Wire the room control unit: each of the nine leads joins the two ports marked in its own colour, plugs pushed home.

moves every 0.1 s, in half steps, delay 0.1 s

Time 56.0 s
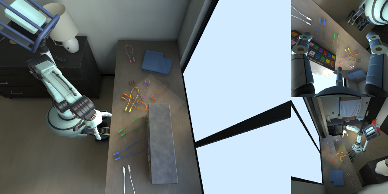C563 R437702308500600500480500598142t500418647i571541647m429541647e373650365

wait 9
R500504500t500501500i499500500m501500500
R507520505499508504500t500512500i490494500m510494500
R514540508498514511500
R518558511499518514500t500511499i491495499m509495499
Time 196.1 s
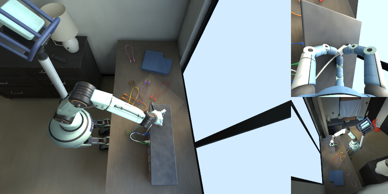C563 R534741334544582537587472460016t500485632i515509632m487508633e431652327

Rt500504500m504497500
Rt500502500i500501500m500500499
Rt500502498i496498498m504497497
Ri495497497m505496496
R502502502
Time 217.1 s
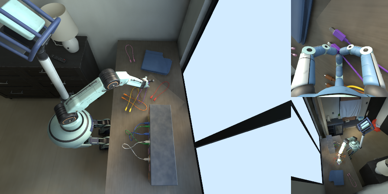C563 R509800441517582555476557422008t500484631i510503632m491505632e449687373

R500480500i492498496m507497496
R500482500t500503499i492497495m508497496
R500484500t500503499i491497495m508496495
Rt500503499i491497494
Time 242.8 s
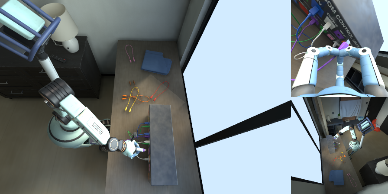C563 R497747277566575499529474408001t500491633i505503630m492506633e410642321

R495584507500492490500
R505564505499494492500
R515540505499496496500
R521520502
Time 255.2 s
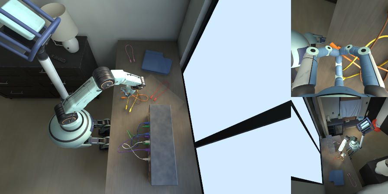C563 R462782404445583508582556489002t500491630i508502634m491502634e442672366

R479372488502508498500t500505497i485494489m514495490
R477372484501508496500i484494488m515494489
R475372484503510495500t500506496i483493487m516494488
R475376484506510497500
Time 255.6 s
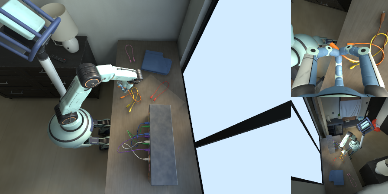C563 R458754401449585513584553484001t500491630i508502634m491502634e427654356

R477374484506510497500
R479374486507510495500
R482372489507510493500
R486374492509508492500
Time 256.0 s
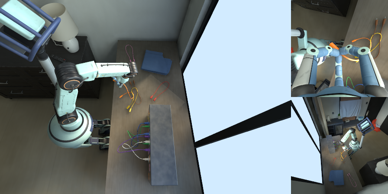C563 R452727398454586521584550480001t500491630i508501634m491502634e410642346

R491370494513508492500
R495370497515510491500
R500370500516510489500
R502374502516510489500
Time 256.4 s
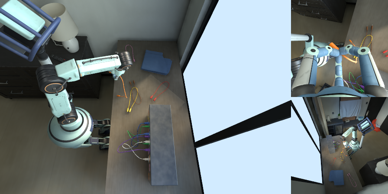C563 R450695397464587533587545478001t500491630i508501634m491502634e395637337

R502370502520510488500
R502372502522510486500
R502370502523510483500
R502372502523510483500
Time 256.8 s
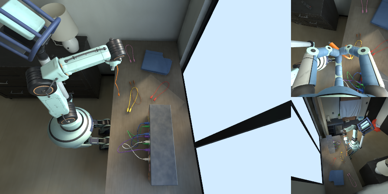C563 R450670397474585546589539478001t500491630i508501634m491502634e389636334

R502380502523510483500
R502426502516506489500
hold
hold
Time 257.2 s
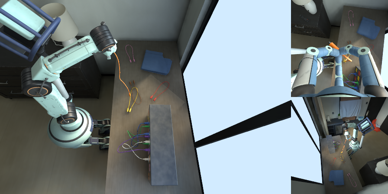C563 R450647398487579560592532477001t500491630i508501634m491502634e386635333

R502502502
hold
hold
hold
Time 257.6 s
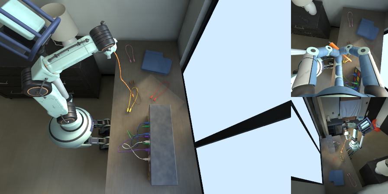C563 R451647398487579560592533477001t500491630i508501634m491502634e386635333

hold
hold
hold
hold
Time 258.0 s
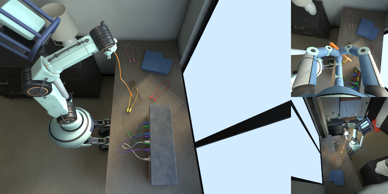C563 R451647398487579560592533477001t500491630i508501634m491502634e386635333

hold
hold
hold
hold
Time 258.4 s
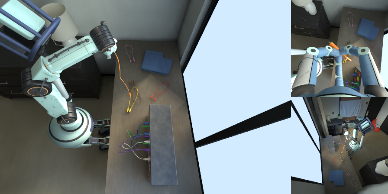C563 R451647398487579560592533477001t500491630i508501634m491502634e386635333

hold
hold
hold
R511474492507510507500
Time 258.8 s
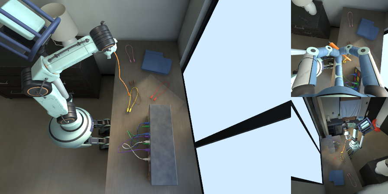C563 R451647398487579560592533477001t500491630i508501634m491502634e386635333

R523448483515522514500
R529438480515526516500
R527438483515526516500
R527438483517524515500
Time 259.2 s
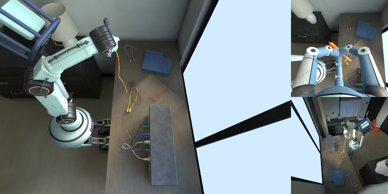C563 R455636395490572569584543467001t500491630i508501634m491502634e390636335

R527438481519524513500
R527440481517524513500
R529434478519526513500
R540414472525532516500
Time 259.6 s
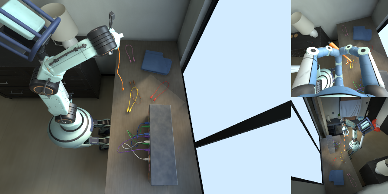C563 R460624392495563577574554460001t500491630i508501634m491502634e395637336

R552398462530540521500
R569426446531542525500
R583464434529538525500
R594486424527536524500
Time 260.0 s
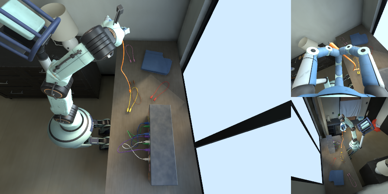C563 R474605382512546588550574455001t500491630i508501634m491502634e409641332

R600494416526536522500
R604498414528536519500
R602498414527534515500
R602498412527534511500
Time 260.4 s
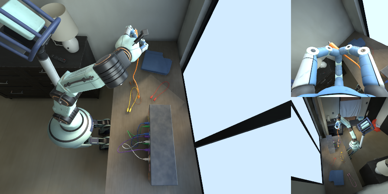C563 R496603365529531590526589461001t500491630i508501634m491502634e420646323

R602500412526536507500
R598500415525536505500
R596498415525534502500
R591498420522534500500
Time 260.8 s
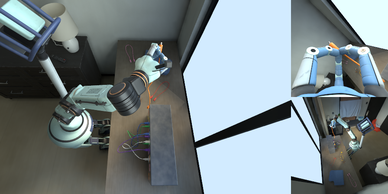C563 R515603348548518586513595473001t500491630i508501634m491502634e426650317

R584500427522532500500
R568498441518530499500
R556498451514526499500
R551498456512524500500
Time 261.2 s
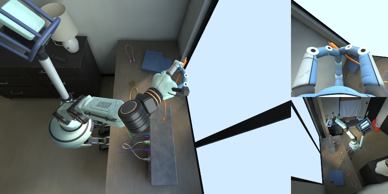C563 R535602331568505573507599487001t500491630i508501634m492502634e433657310

R551498456512524500500t500505497i485495488m514495489
R547498457512524498500t500504498i486495490m513496491
R544500461509522496500
R526500477506514497500i485495489m514495490
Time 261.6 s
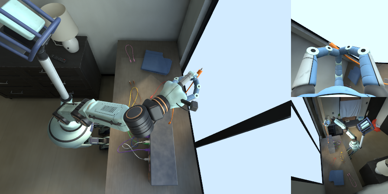C563 R546602321579498561506600494001t500491630i508501634m492502634e435659309

Ri486495490m513496491
hold
hold
hold
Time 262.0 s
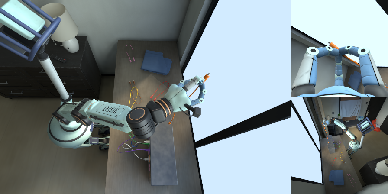C563 R548602319582496558507600496001t500491630i508501634m492502634e435659309

hold
hold
R502530498496500511500
R499562494491500520500
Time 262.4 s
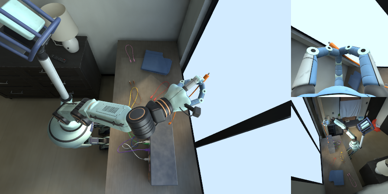C563 R548602319582497558507600496001t500491630i508501635m492502634e435659309

R487578484488498525500m513495490
R470584471483494528500t500505497i484494488m514495489
R458584459480492524500t500506496i483494487m516494488
R452582450479492520500i483493486m516494487
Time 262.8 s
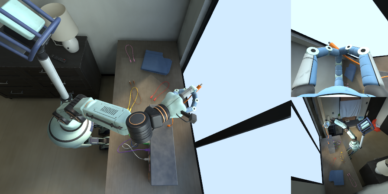C563 R544620314579518559489598485001t500491630i508501634m492502634e427653311

R446580451477492517500
R446578451474490515500
R448578451472490511500
R448578449471490505500
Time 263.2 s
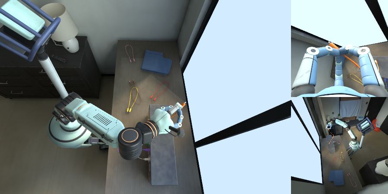C563 R533638303572536559480592468001t500492630i508501634m492502634e420649311

R446580451470492504500
R449580455472494503500
R457588457481502506500
R464596460489510508500
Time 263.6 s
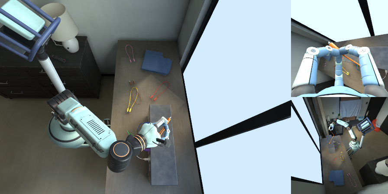C563 R522656292569549553480584449001t500492630i508501634m492502634e413644314

R471596467496516513500
R474598470501522516500
R475602472503524516500
R473602475503526514500
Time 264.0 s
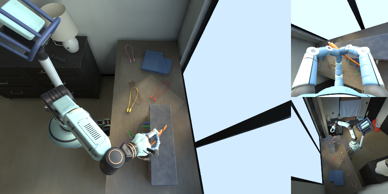C563 R516678285571556543466581452001t500492630i508501634m492502634e409642318

R473600475503526514500
R473602475503526516500
R473602475503524516500
R473600475501524516500
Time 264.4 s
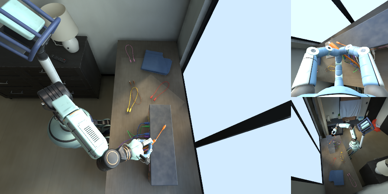C563 R511697279572561533452578461001t500492630i508501634m492502634e407641320

R471602475501526514500
R469602477503526514500
R472602479503526516500
R474600478503526516500
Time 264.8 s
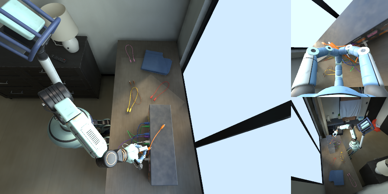C563 R504722273571568519437573474001t500492630i508501634m492502634e409642318

R474602478503526516500
R476602478501526516500
R482598479501526514500
R489590484500524512500
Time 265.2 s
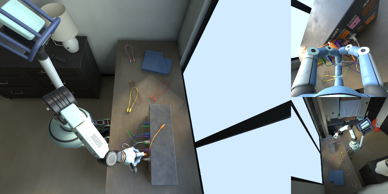C563 R499742268566575509426566488001t500492630i508501634m492502634e412644315

R497574486500520512500
R504560489500516510500
R515536495
R520520500t500504498i486495490m513496491
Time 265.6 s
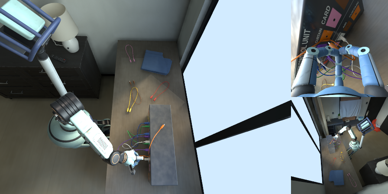C563 R499760265560580500420560500001t500492630i508501634m492502634e421649309

R514506499
R506500501
hold
R500500500
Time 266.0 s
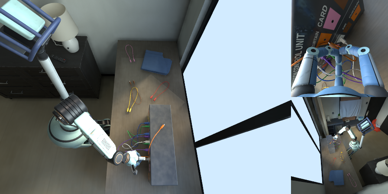C563 R501762265560580499420560500001t500491631i508501635m492502634e422650309

hold
hold
hold
R511498504501500504500
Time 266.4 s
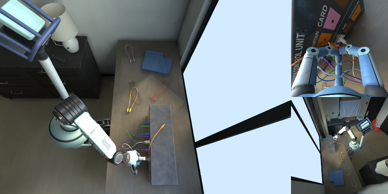C563 R501762264560580499420560500001t500491631i508501635m492502634e422650309

R521498504501502508500
R521500502499502506500
R514500499
R508498501
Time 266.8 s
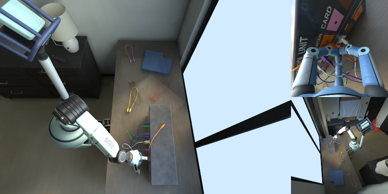C563 R504761265557582499418557501001t500491631i508501635m492502634e423651309

R506498501
R506500501
R508500501
Rt500505497i485494489m514494489
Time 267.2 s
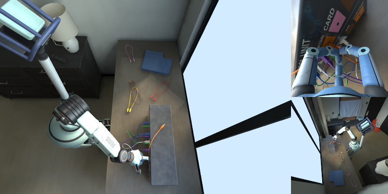C563 R506761265557582499418557501001t500492631i508502635m492502634e424651309

Ri483493487m515493488
Rt500506496i482493486m516493487
hold
hold
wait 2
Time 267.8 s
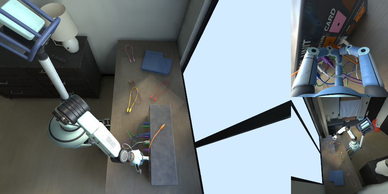C563 R506761265557582499418557501001t500492631i508502635m492503634e424651309

hold
hold
hold
hold
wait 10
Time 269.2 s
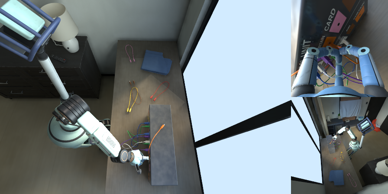C563 R506761265557582499418557501001t500492631i508502635m492503634e424651309

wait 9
R506500499t500508494i480491483m519491484
R510500500t500514489i473487473m525488474
R514500499t500515488i472486470m527486471
R514500499
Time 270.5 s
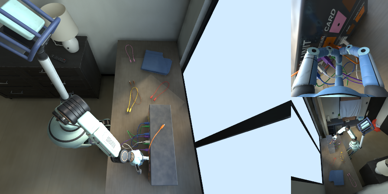C563 R507761265557582499418557501000t500493630i508503635m492503634e425652309

R516500499i471485469
R518500501
R520500500
R522500500m528485470
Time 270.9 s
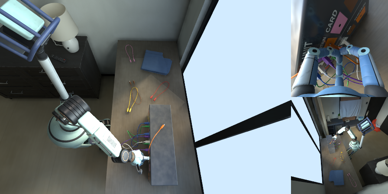C563 R507761265556583499417556501000t500494630i508503635m492504634e425652309

Rt500514488
hold
R508502499m528484470
R502502500
